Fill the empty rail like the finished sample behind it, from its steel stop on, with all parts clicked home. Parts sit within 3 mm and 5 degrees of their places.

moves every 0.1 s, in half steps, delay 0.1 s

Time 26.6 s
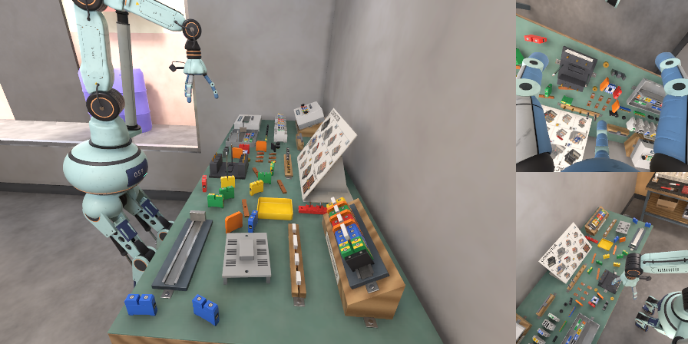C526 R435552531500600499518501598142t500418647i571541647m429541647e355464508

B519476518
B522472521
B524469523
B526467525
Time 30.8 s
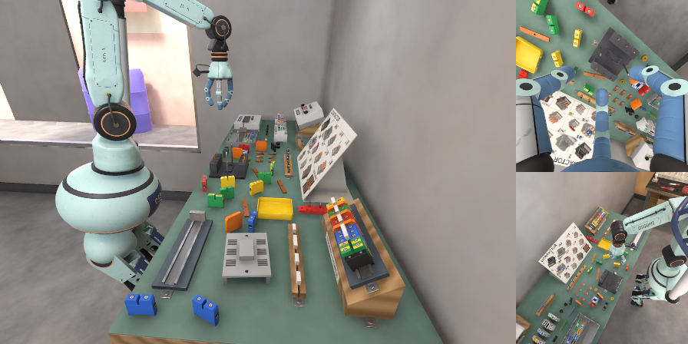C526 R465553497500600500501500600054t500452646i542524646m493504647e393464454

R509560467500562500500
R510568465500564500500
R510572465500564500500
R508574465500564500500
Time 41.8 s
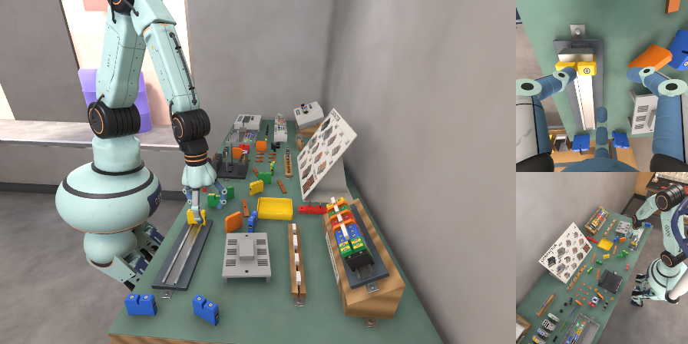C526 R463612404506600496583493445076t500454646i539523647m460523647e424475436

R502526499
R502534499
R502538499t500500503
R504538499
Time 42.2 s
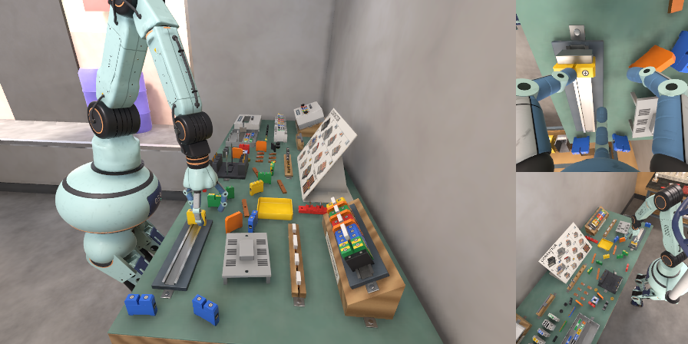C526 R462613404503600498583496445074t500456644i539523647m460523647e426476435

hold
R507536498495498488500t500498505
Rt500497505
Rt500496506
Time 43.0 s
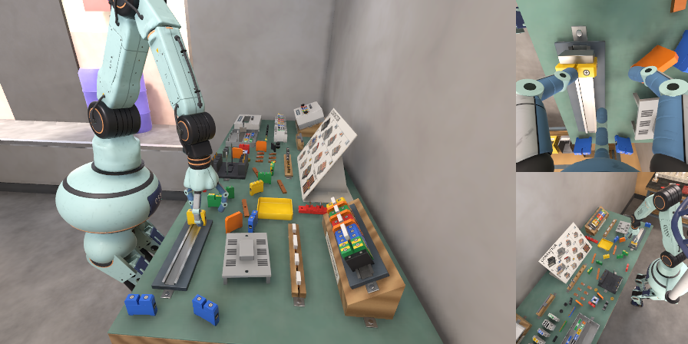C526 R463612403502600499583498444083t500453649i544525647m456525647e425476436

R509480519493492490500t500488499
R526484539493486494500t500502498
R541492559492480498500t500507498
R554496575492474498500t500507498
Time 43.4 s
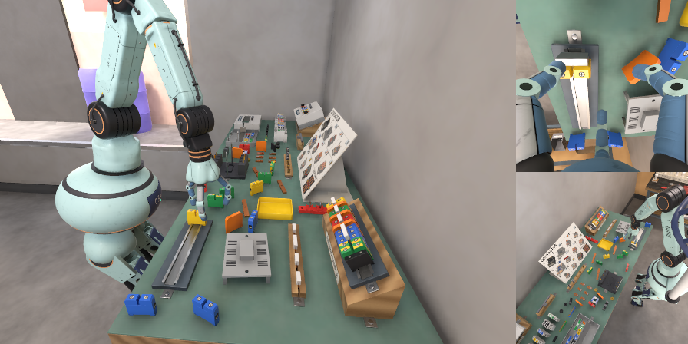C526 R466609408507600496586492449095t500439649i546527647m455526647e423474440

R559498585492470498500t500504499
R560500588492468500500
R562500588492468500500
R562500588492470500500
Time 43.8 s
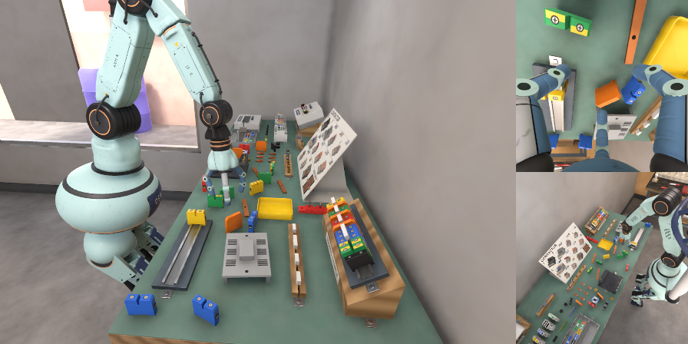C526 R480609428508599490595489472090t500447647i546527647m455526647e427475449

R560500588492470500500
R560502590492470500500
R559500587492470500500
R555500578493472502500
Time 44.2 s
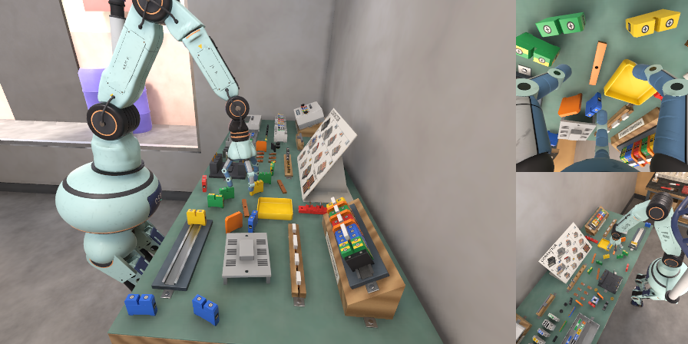C526 R492609444511598486599488493090t500447647i546527647m455526647e432477455

R547500567495476503500
R531502544496484501500
R516502523498492499500
hold
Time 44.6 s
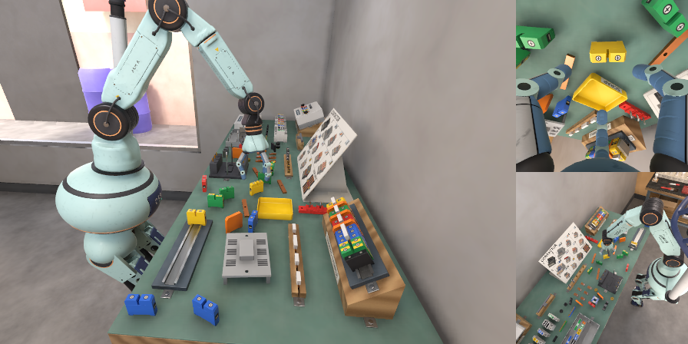C526 R502609459512598483599490511090t500447647i546527647m455526647e438481462

hold
hold
R500500500
R500502500t500505500i495497500m505497500
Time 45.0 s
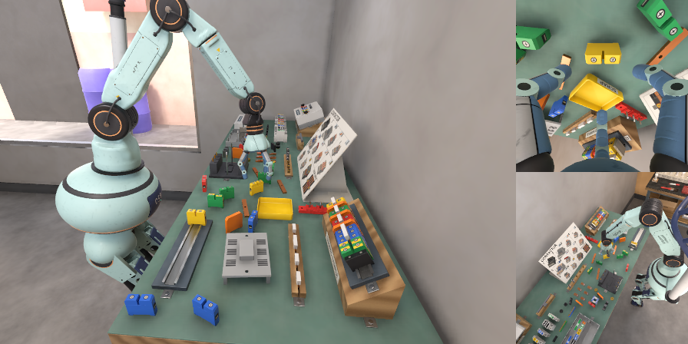C526 R502609460512598483599490512090t500447647i546527647m455526647e438481462

R499518502500498500500t500511500i490494500m510494500
R499534504t500511500i490494500m510494500
R501546504t500512500i490494500m510494500
R502546501t500502499i497498499m503498499
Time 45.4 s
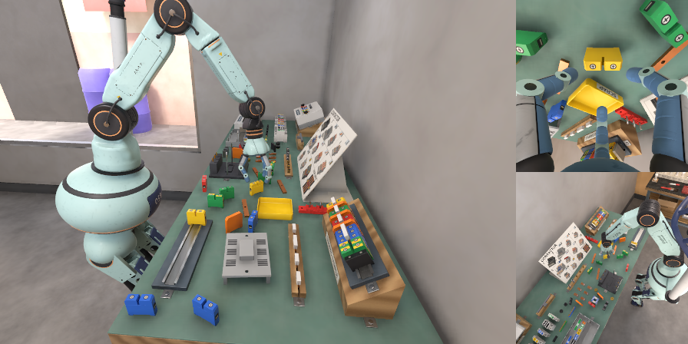C526 R502615460512598483599490513067t500459647i536521647m464521647e442484463

R500536500t500507498i491495498m509495498
R500522500t500502500i498499500m502499500
R500510500t500508499i492495499m508495499
Rt500512498i487490497m512493497
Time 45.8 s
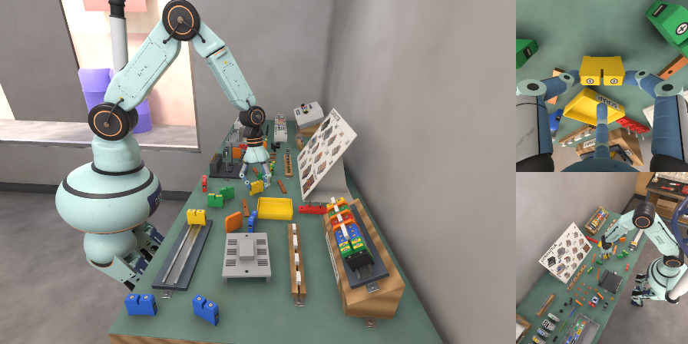C526 R502620460512598483599490513059t500462646i533520646m470518646e445487463

R500502500t500515496i484488494m515492495
Rm511494496
Rt500515496i485485494m507496497
Rt500512498i491485497m499500501
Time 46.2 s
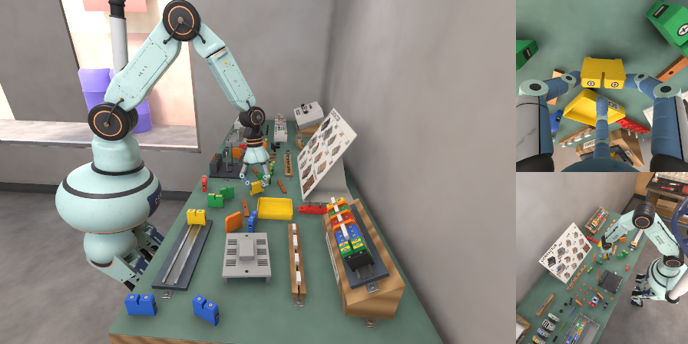C526 R502620460512598483599490513045t500464646i528523646m484510642e445487463

R500492500t500509498i495486498m495503502
R499480498t500507499i498488499m492505504
R491456489501502498500t500505499i498489499m492505503
R480434476500506500500t500504499i498492499m493504502
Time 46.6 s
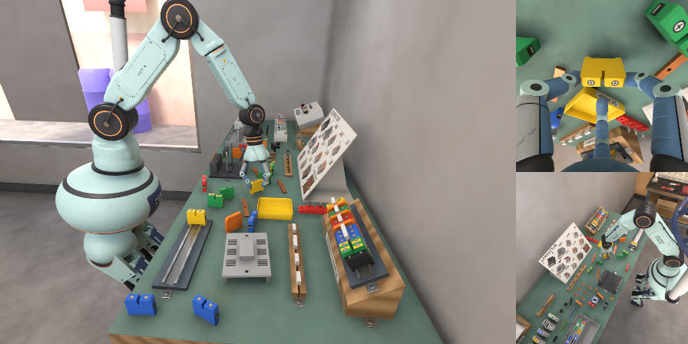C526 R502616459513598483599489512052t500463647i532521647m477513645e441484462

R461420454502514501500i497493499m495503501
R448414435504520501500t500504499i497495499m496502501
R437412422501524502500t500507499i493492498m502499500
R432418416501526502500t500512497i487488495m508495497
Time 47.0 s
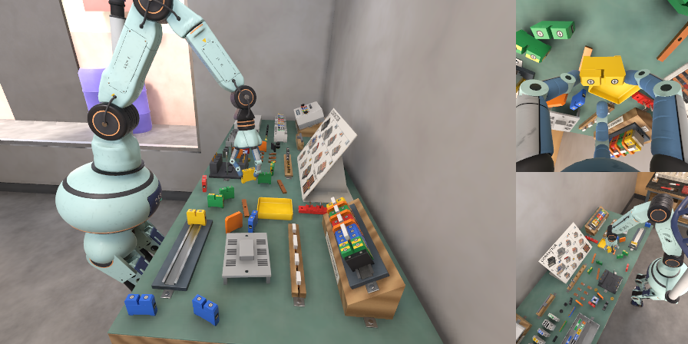C526 R491597446510598484599489498056t500462647i533520647m473516646e424473456

R430442416501526502500t500516496i482485493m513492495
R431462414501526502500t500514496i484486494m509494496
R432482416501526504500t500511497i490487496m501499499
R431496414499528504500t500508498i495488498m494503503
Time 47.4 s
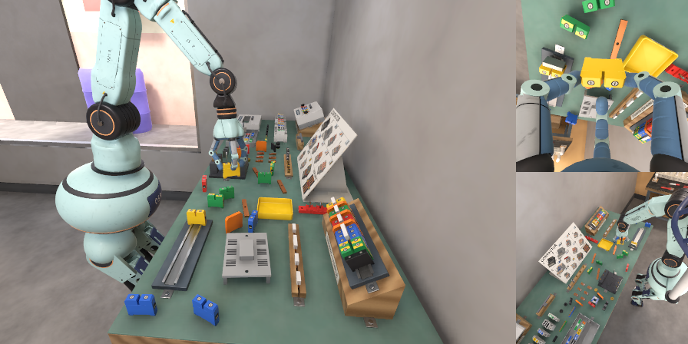C526 R476588428506599484597491479046t500464647i530522646m483509642e409467453

R433508414499526502500t500506499i497489499m492505504
R433518414499526502500t500505499i498491499m492505503
R433538414499526502500t500504499i498492499
R437558420497524503500i497494499m496503501
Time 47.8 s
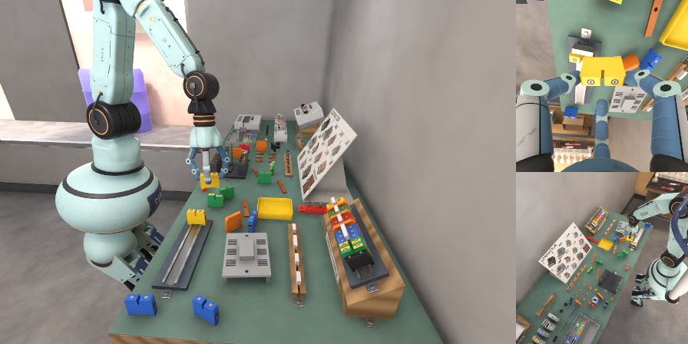C526 R461592410502599484592492461054t500463647i533521647m475515645e408467450

R450570436497520503500t500504499i497495499m497502501
R467574455498514501500t500507499i493492498m501499500
R482570476t500511497i488489496m507496497
R494560492t500515496i482486494m512493495
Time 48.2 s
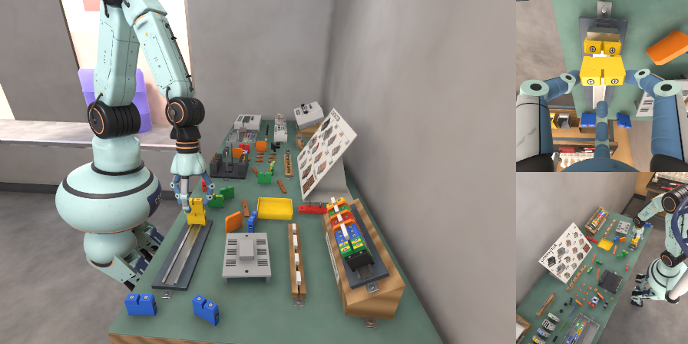C526 R453607400499599483587492451054t500462647i532521647m474515645e418471441

R498542499t500514496i486486495m509495496
R500522500t500511497i490487496m502499499
R500508500500502500500t500508498i495487498m495503502
Rt500506498i497489498m493504503
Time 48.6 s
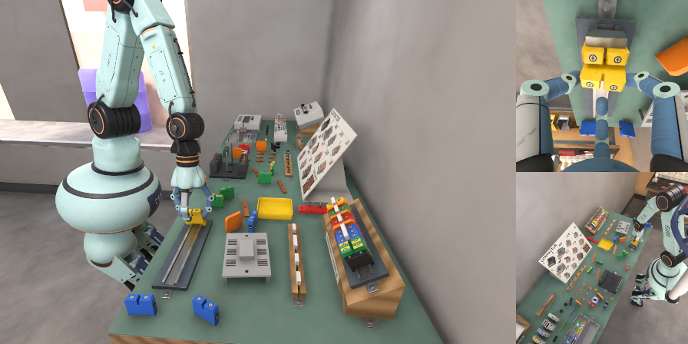C526 R453613400499598483587492451048t500463647i530522646m481511642e423474438

R500500500500500500500t500505499i498491499m493504503
Rt500505499i498493499m494503502
R500500500499500502500t500508499i494491498m499501501
R503506505493500510500t500511497i488488496m505497498
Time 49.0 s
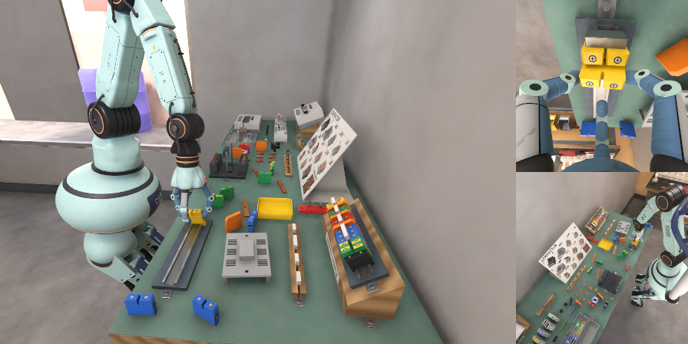C526 R453613400499598482587492451055t500462647i533521647m474515645e423474438

R506512508487502517500t500515496i483485494m511494496
R506514508490502512500t500513496i485486494m509495496
R502512507495500505500t500510498i490487496m501499500
R498512506496500501500t500508498i494488497m495503502
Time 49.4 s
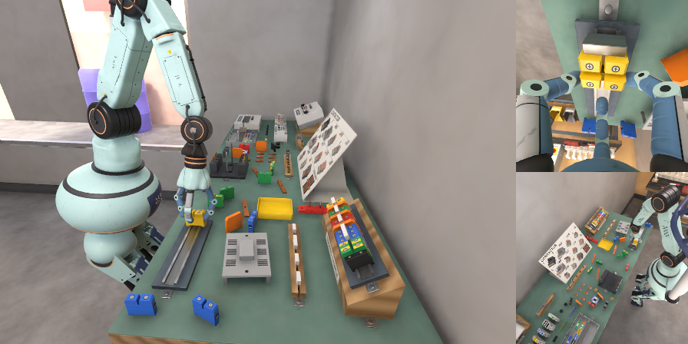C526 R454616401490597476587497450047t500464646i531522647m483510642e427476439

R501510504494500500500t500506499i497489498m492505503
R501506502t500505499i498491499m493504502
R499502502498500499500i498493499m494503502
R500502500i497492499m497501501
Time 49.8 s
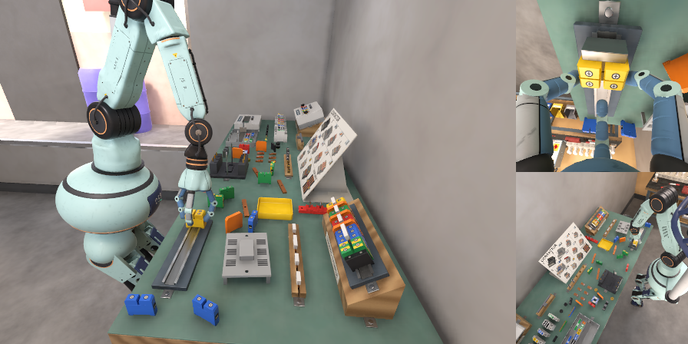C526 R454617402490596473587495451054t500463647i532521647m475515645e430477439

Rt500509498i492489497m503498499
Rt500508498i492491497
Rt500503500i497497500m501499500
Rt500499500i502501500m497502501
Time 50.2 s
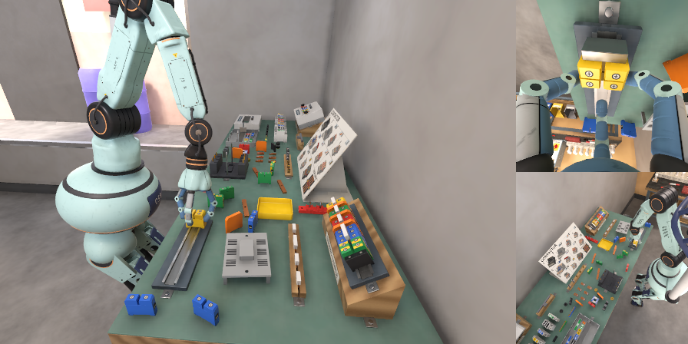C526 R454617402490596473587495451052t500463647i531522646m477513645e430477439

Rt500496500i504501500m494504501
Rt500494500i506502500m493504501
Rt500491500i509503500m488507501
Rt500494500i506501500m489506501
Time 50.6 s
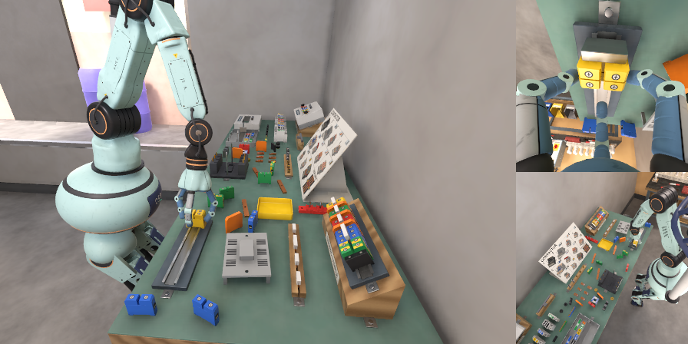C526 R454617402490596473587495451066t500457647i537524647m469518646e430477439

Rt500497500i503499500
Rm496503500
R500498500t500501500i499499500
R500494500m499501500
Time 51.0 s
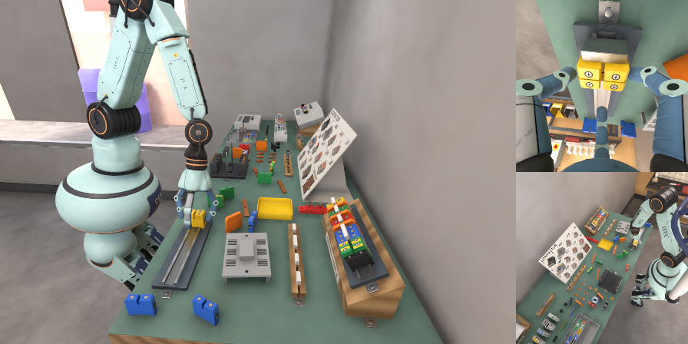C526 R454617402490596473587495451076t500454647i540523647m461522646e430477439

R501486498505502497500
R502478499510502493500
R509474496516504488500
R516476494521504485500
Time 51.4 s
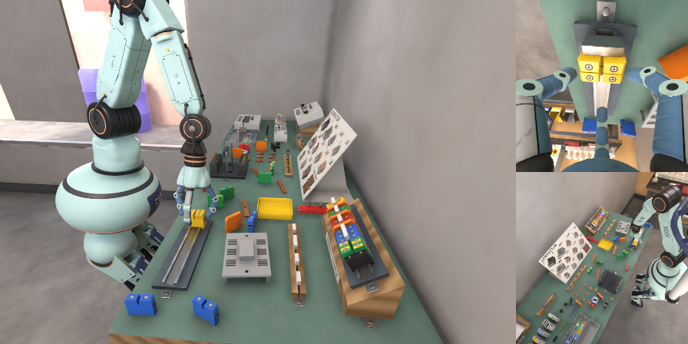C526 R455613402495598480586494449075t500454647i540523647m461523646e425475439

R527484493523504486500
R531494492521502485500
R531498494516502488500
R526500497510502493500
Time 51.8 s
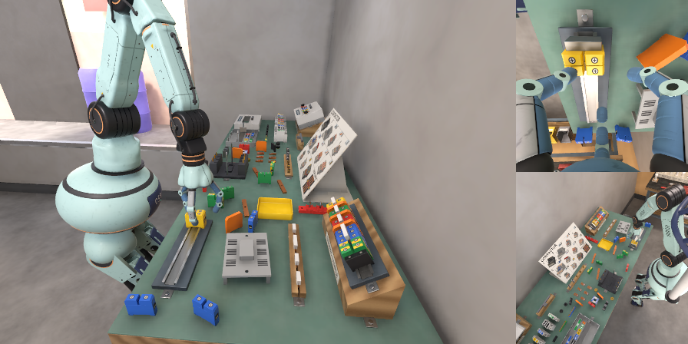C526 R461611400504600494584493446075t500454647i540523647m461523646e423475436

R516506500
R508512500
R502520501
R500528500
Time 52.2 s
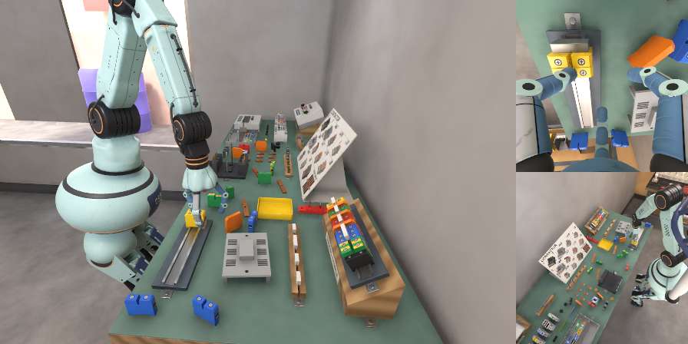C526 R463612400505600496583494445075t500455646i540523647m461523646e425476435

R501536498
R502540499
R503538497t500497503
hold
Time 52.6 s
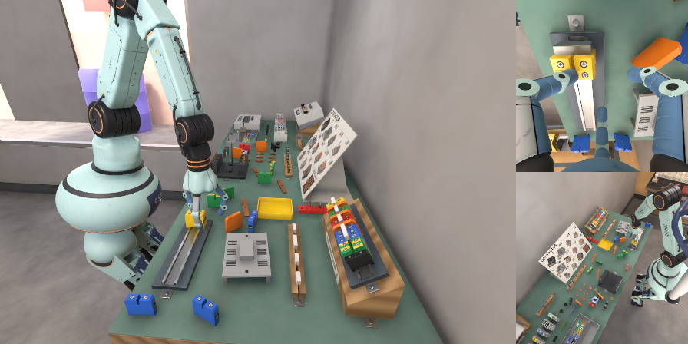C526 R463613401501600498583498444073t500458644i540523647m461523646e427477433

Rt500495505
hold
R505530497t500502504i495497500m505497500
R505512497t500509503i490494500m510494500
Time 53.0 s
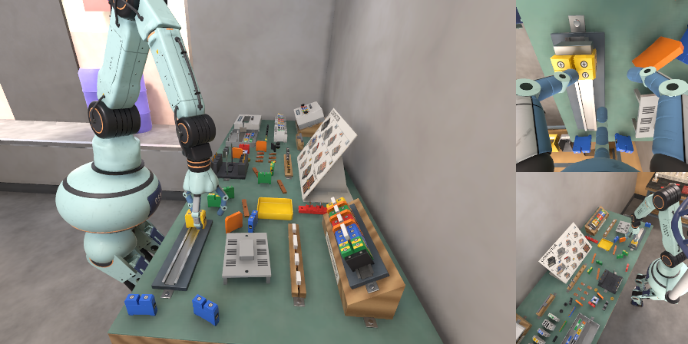C526 R463613401500600499582499443072t500458645i539523647m462522647e427477433

R505492497t500510502i490494500m510494500
R511486499t500511501i490494500m510494500
R518484501t500513500i490494500m510494500
R543486504t500513500i490494500m510494500
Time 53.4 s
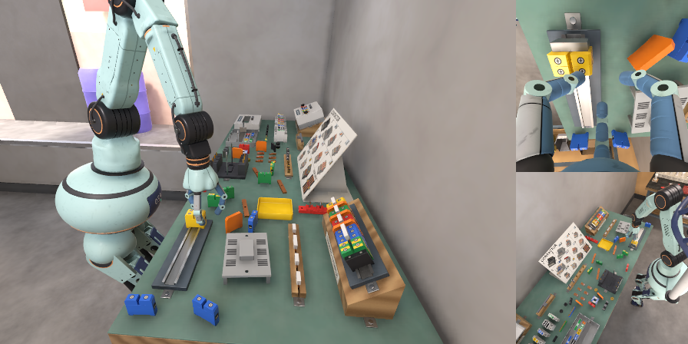C526 R465611400505600497583494445047t500469647i527516647m473516647e425476435

R568492503500498500500t500512500i489494500m510494500
R589498500t500507497i492495497m508495497
R599500501502500501500t500521489i474485485m526485485
R603500504502500501500t500507497i492495496m508495496
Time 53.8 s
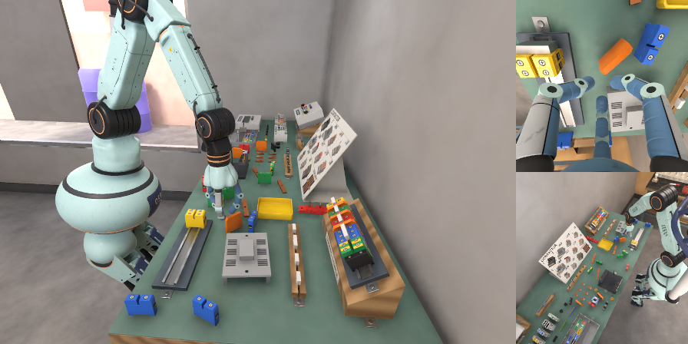C526 R483610401504600497584495445016t500484644i514508644m487508644e433481434

R605500503501500502500t500519491i479488486m521488486
R603500502t500489506i510506507m489507507
R601500502502500501500t500490505m490506507
R603500502502500501500
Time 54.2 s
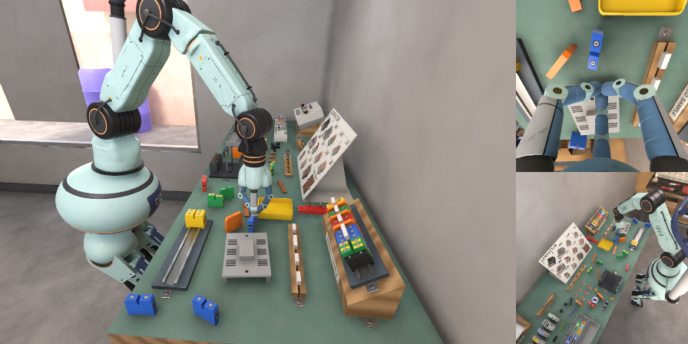C526 R505610401502600498584498445011t500485645i511506644m489506644e445490433

R601500502502500501500
R593500503502500501500
R577500501502500501500
R551500502
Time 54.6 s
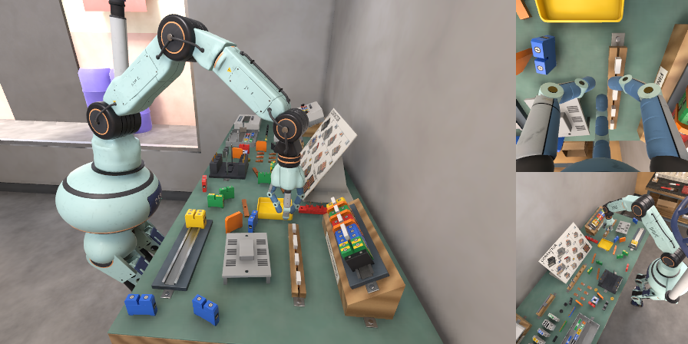C526 R525610402500600500584500445022t500481646i516509646m484509647e455503431

R529500500
hold
hold
hold
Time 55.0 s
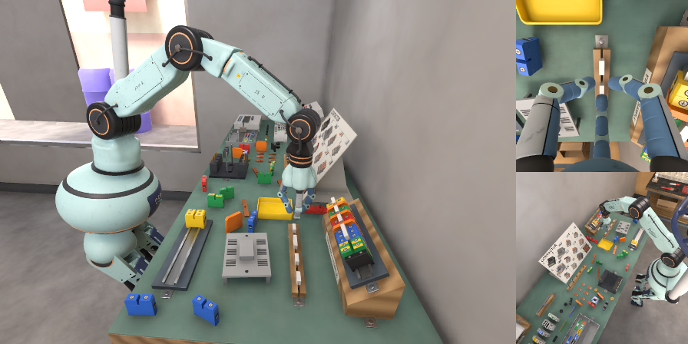C526 R529610402500600500584500445022t500481646i516509646m484509647e457505431

R499520502500502500500
R499542502
R499554502500502500500
R500556500
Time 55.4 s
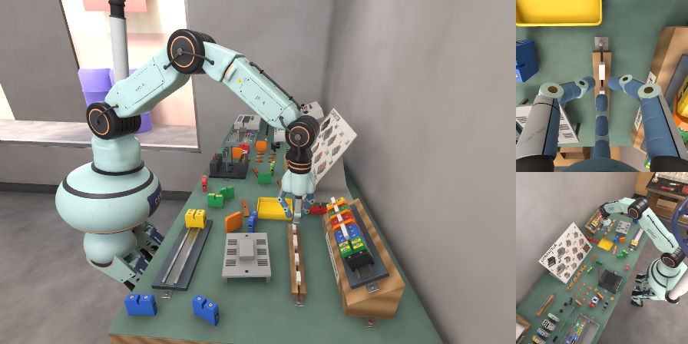C526 R529616402500600500583500444022t500481646i516509646m484509647e458507430

R500546500
R500530500
R500514500
hold
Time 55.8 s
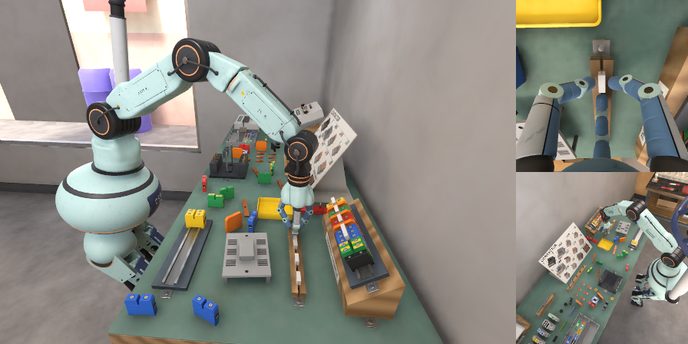C526 R529624402500600500583500444022t500481646i516509646m484509647e461512429

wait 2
Rt500505500i496498500m505497500
hold
Rt500505500i496498500m505497500
Rt500505500i496498500m505497499
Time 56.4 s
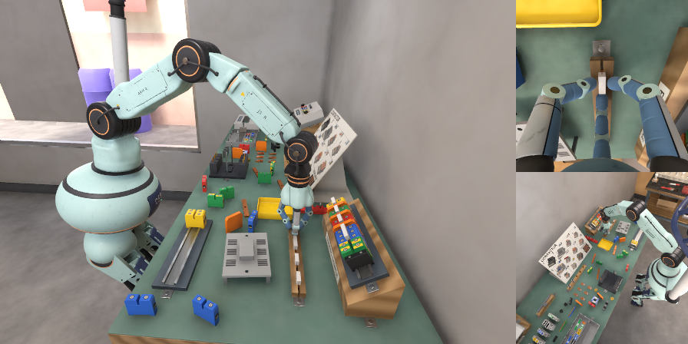C526 R529624402500600500583500444014t500485647i513508647m487507647e461512429

Rt500505500i496498500m505497499
Rt500501499i499499499m502499499
Rt500506497i492495495m509495495
Rt500511493i484491489m516491489
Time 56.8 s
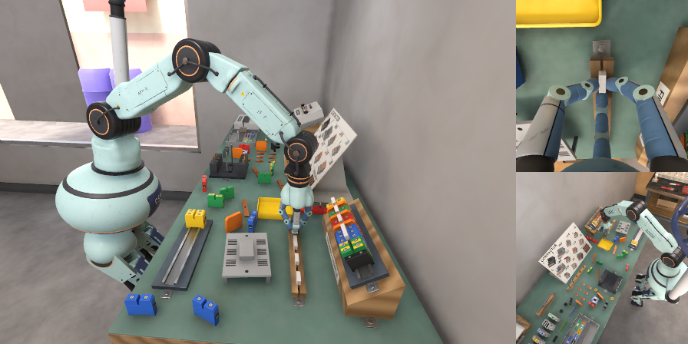C526 R529624402500600500583500444011t500487647i512507647m489506647e461512429

Rt500516491i480488486m520489486
Ri481489488
Rt500514492m517490488
Rm517490489
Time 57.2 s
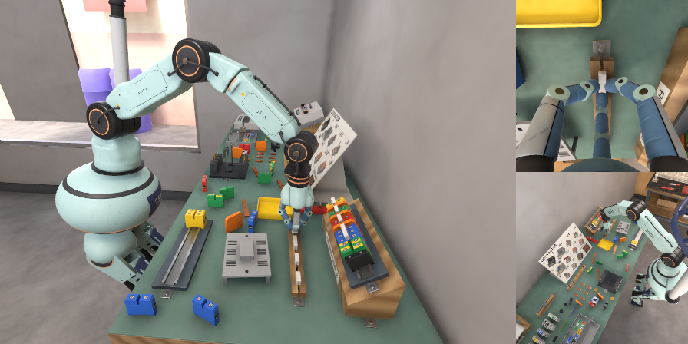C526 R529624402500600500583500444006t500489646i510506645m492505645e461512429

hold
hold
R500496500
R500488500
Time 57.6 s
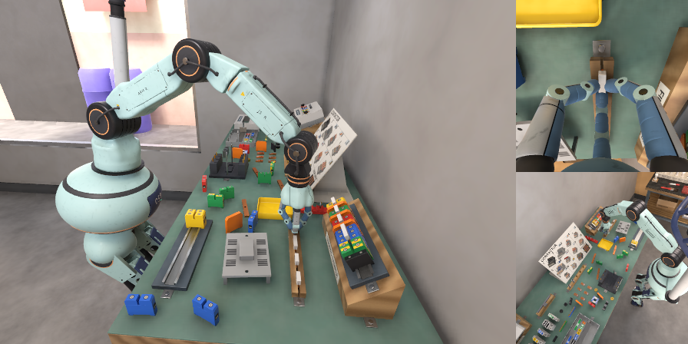C526 R529624402500600500583500444006t500489646i510506645m492505645e461512429

R500470500
R498446501
R489430501
R472426503
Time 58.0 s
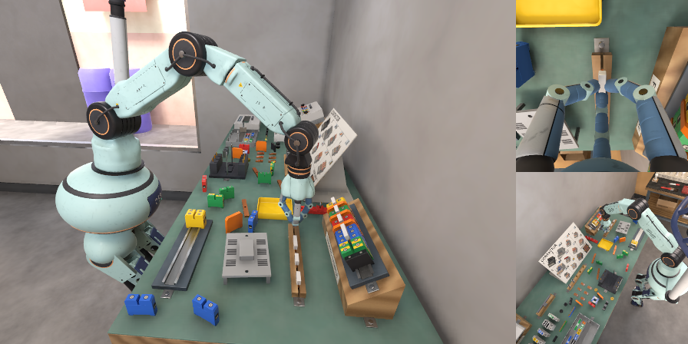C526 R528614402500600500583500444006t500489646i510506646m492504645e458506431

R448438502
R420462502i483488488m517491489
R403484504
R395496506
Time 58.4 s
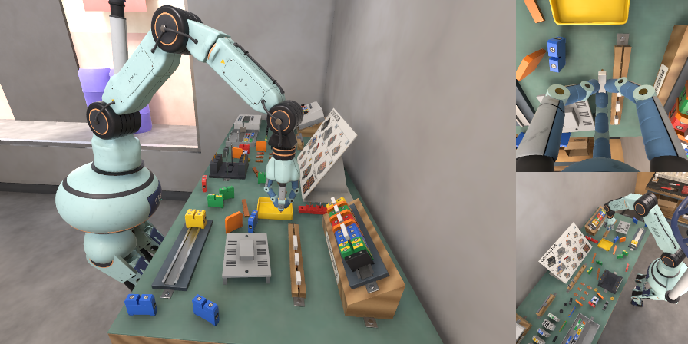C526 R512605403501600500583499444006t500489646i511506645m492505645e446492433

R395500506
R396500506
R395502506499502502500
R393502505
